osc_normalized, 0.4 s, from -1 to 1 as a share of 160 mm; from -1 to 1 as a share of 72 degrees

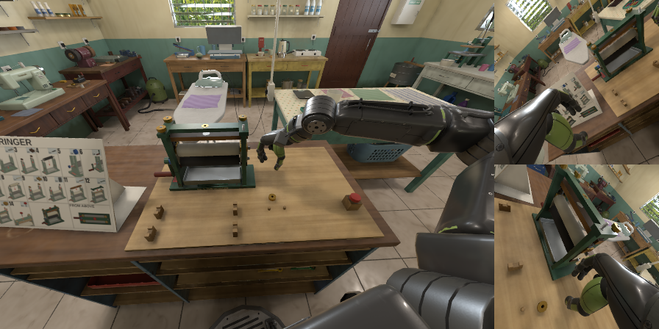R 463 -227 171, 0 0 -100, 91 41 0, 40, tips 15 19 125, 24 74 126, 6 75 125, -10 40 66, -22 39 59. L 353 330 340, 0 0 -100, -97 26 0, 40, tips 14 -20 124, 24 -74 126, 7 -75 125, -10 -40 66, -22 -40 59. Base. Head -18 42. Camera 101 -26 527, 70 -24 -67, -32 -95 0

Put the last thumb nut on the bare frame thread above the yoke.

[-0.173, -0.062, -0.503, 0.002, -0.003, 0.222, 0.16, 0.000, 0.000, 0.000, 0.000, 0.000, 0.000, 0.000, 0.000, 0.000, 0.000, 0.000, 0.000, 0.000, 0.000, 0.000, 0.000, 0.000, 0.000, 0.000, 0.000, 0.000, 0.17, 0.000, 0.000, 0.000, 0.000, 0.000, 0.000, 0.000, 0.000, 0.000, 0.000, 0.000, 0.000, 0.000, 0.000, 0.000, 0.000, 0.000, 0.000, 0.000, 0.000]
